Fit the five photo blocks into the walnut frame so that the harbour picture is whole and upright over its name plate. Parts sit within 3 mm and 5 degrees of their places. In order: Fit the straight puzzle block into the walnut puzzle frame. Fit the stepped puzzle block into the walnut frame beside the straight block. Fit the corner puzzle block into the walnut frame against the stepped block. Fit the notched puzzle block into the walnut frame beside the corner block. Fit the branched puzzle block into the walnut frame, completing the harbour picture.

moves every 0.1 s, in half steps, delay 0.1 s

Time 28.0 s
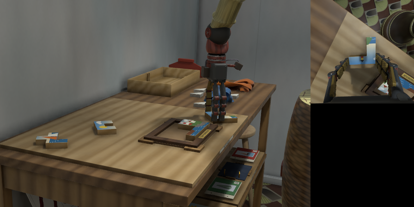C514 R554597600499600499519499402089e581445542

hold
hold
hold
R501488498
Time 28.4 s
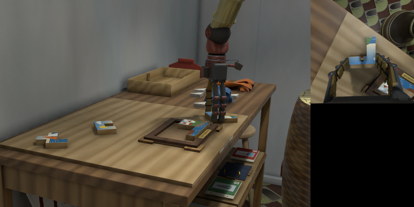C514 R554597600499600499519499402088e582445542

R501476498
R494456492502504501500
R483444482500510500500
R454450459500524500500
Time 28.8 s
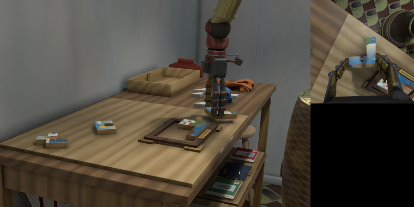C514 R553591599499600500517500402088e582442540

R425468439500538500500
R403490422500548500500
R392502414498552499500
R398510416497552501500
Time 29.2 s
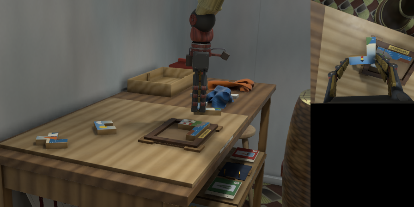C514 R536586586500600500488500401088e575436531

R410512426499546502500
R441508448499532502500
R469502472499518502500
R489500488
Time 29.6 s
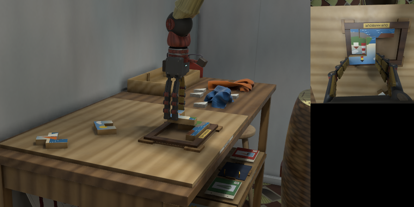C514 R519589572500600500460500408088e564438524

hold
hold
hold
hold
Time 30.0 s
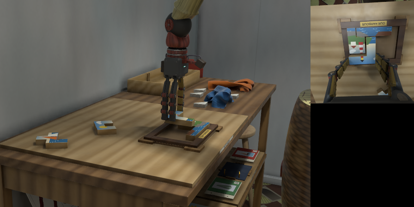C514 R518589572499600500459500409088e563438524

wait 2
R503500497
R503504497
R501506498
R501506498
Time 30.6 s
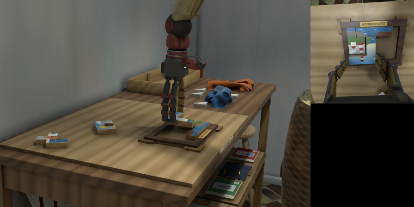C514 R518591572499600500459500409088e563439524

R503506497
R503506497
R501504496
R501506498
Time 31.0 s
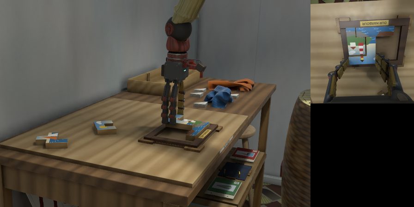C514 R519593572499600500459500409088e563440525

R502506501
R502506501
R503506499
R503504497
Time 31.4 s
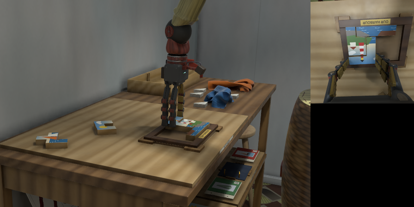C514 R519594572499600500459500409088e562441526

hold
R501498498
hold
hold
R501496498500500500510
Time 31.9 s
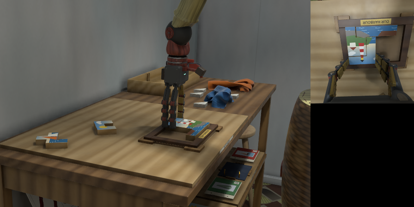C514 R519595572499600500459499409088e562442526

R501496498500500500509
hold
hold
hold
hold
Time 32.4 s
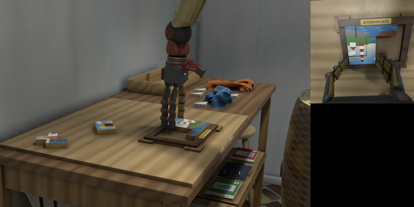C514 R519595572499600500459499409098e562442526

R501492496
R501484496
R497466497502502501500
R487444496500506500500
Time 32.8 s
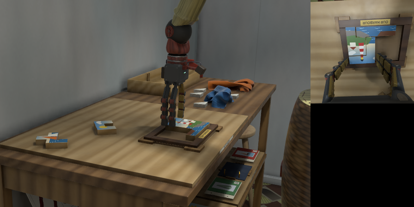C514 R519593572499600500459499409098e562441526

R459440491500518500460
R420454488500534500460
R389478480500548500460
R370492479500556500500
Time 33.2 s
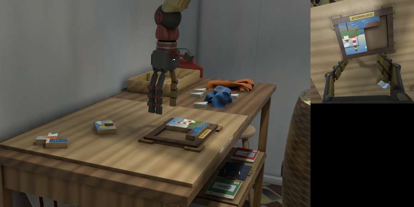C514 R507583570499600500443500418096e560437521

R363502476500558500460
R363506476501560503460
R369512478501558503466
R381516480501552503500
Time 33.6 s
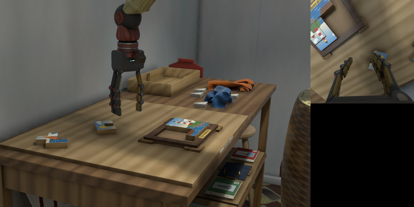C514 R474585565500600501411501454060e542451517

R407516484499540502500
R445510489501526504500
R476500497501512504500
R496496499
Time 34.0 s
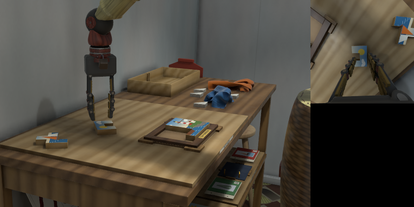C514 R460588563500600501404501474044e535459516

hold
hold
hold
hold
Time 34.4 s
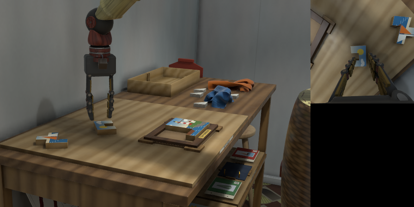C514 R460588563499600501404500474044e534460516

hold
R504496501
hold
R502496501
hold
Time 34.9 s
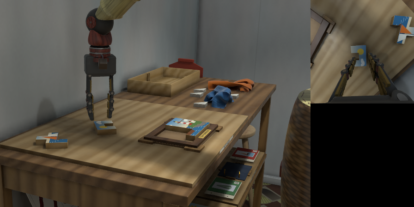C514 R460588563499600501404500474044e535460516

hold
R501502498500502500500
R501510498
R501522498
R501532498500500500493
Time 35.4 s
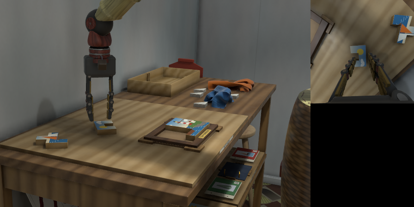C514 R459589563500600501403500475044e534461516

R503528497
R503514499
R503502499
hold
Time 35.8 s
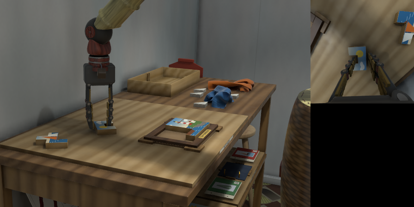C514 R459595563500600501403500475044e533464517

hold
R503498499500500500478
hold
hold
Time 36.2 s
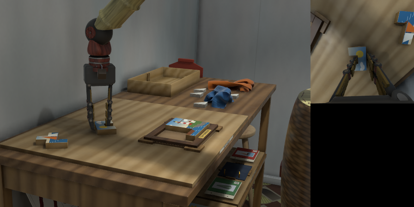C514 R459595563500600501403500475033e533465517

hold
hold
hold
hold
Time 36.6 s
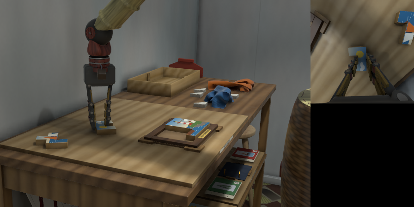C514 R459595563500600501403500475029e533465517

hold
hold
R503488499
R504476499
R509456499500502500500
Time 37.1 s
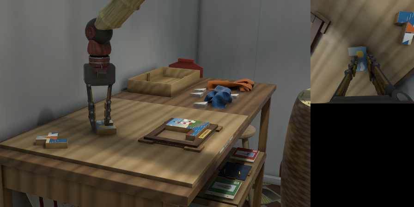C514 R459594563500600501403500475028e533464517

R520444496500508500500
R550450488500518500500
R584468480500530500500
R606484476500540500500
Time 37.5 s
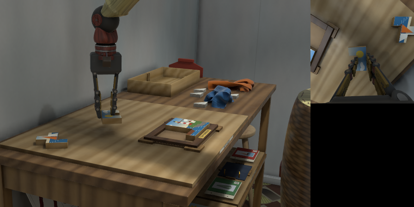C514 R469585560499600501401499487028e540451514

R616492475500544500500
R621502473499546497500
R620506472499546497500
R613510474499544497500
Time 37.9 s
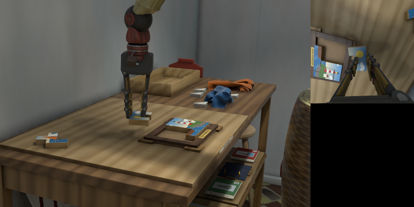C514 R491585556499600501401499517028e549441513

R599510476499538497500
R568508483499526497500
R536504490501514498500
R514500496
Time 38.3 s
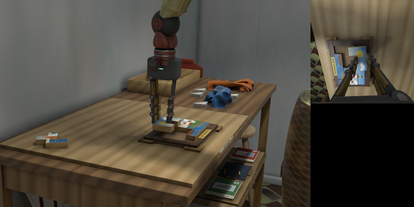C514 R509588551500600501408500540028e558435512

hold
hold
hold
hold
R503498499
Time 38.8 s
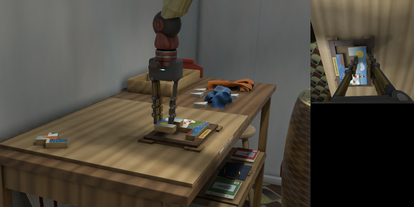C514 R510588551501600501409500541028e558434512

R503500499
R503504499
R503506499
R503506499
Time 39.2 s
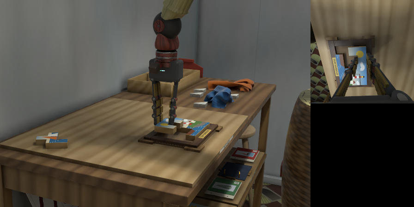C514 R510589551501600501409500541028e558435512

R502506501
R502506501
R503508499
R503506499
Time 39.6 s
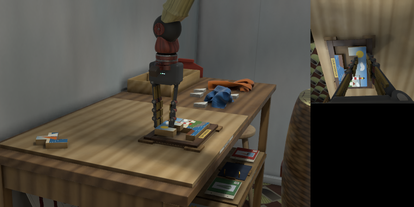C514 R510591551501600501409500541028e557436513

R500506500
R498506499
R498506499
R501504498
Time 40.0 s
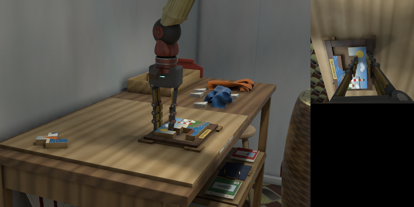C514 R510593551501600501409500541028e556438514

R501500498
hold
hold
R503496499499500502510
R503496499499500502509
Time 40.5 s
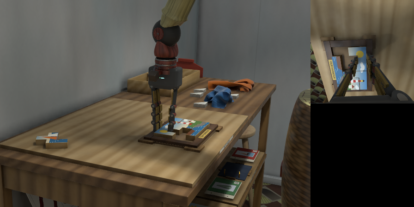C514 R510594551500600501409500541028e556438514

R503496499500500500500
hold
hold
hold
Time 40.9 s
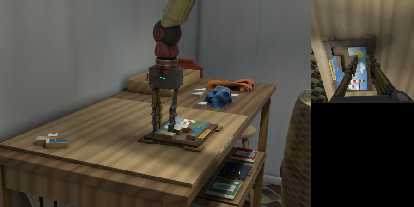C514 R510594551500600501409500541032e556438514

hold
R502490501
R500478500500500500536
R489458496500498500500
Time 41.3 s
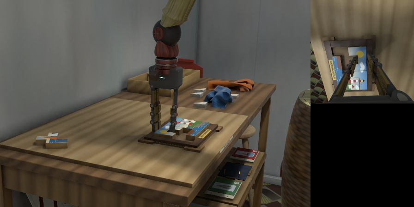C514 R510594551500600501409500541038e556438514

R471446491500494500500
R438452483500488500500
R407470475500482500500
R384488470500478500500
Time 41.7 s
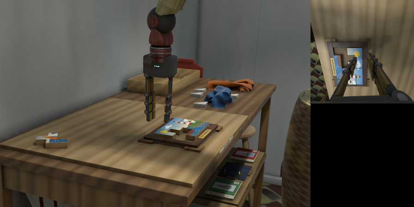C514 R503584550500600501407499536040e556434510

R373496469500476500500
R374498467500476500500
R374496467499476502500
R376496468499476502500
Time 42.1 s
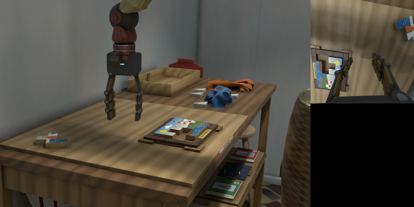C514 R477583544501600501402501520072e543442505

R373498469499476502500
R373504469499476502500
R375512470499476504500
R385518473499476504500
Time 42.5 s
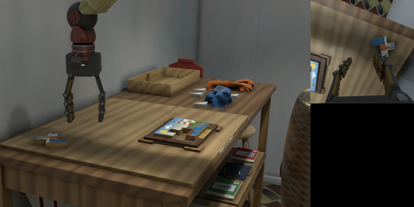C514 R449584536501600501400501502074e529456502

R398520477501480504500
R432514483501486503500
R467506492
R492498500499498504500
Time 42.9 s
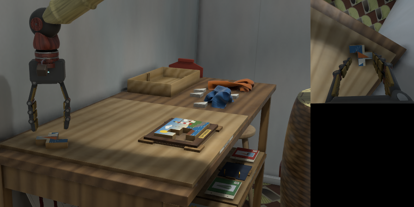C514 R427588531501600501401501488074e518475498

hold
hold
hold
hold
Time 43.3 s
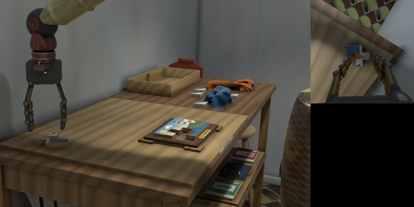C514 R426588531500600500401500487074e518476499

hold
R503500499
R503506497
R503520497
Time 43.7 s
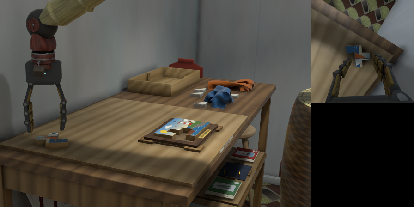C514 R426589531500600500401500487074e518477499

R503526499500498500493
R504522499
R504512501
hold
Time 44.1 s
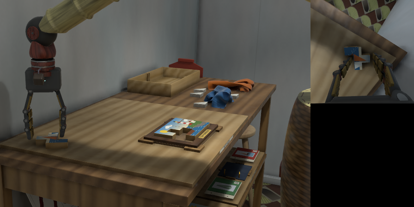C514 R425594530500600500401500486074e517481499

R504498499
R504496499502502501478
hold
R502496501500500500500
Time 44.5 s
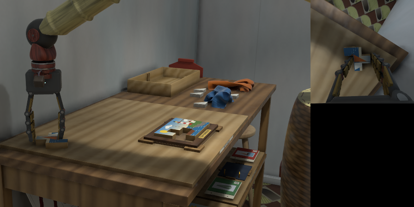C514 R426595530500600501401500486063e517481498

hold
hold
hold
hold
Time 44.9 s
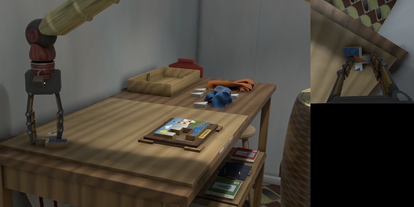C514 R425595530500600501401500487059e516481498

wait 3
R506496502
hold
hold
R504494499
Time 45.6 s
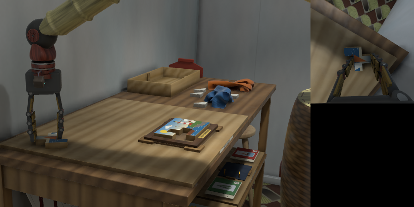C514 R426595530500600501401500486058e517481498

hold
hold
R504488501
R506476502
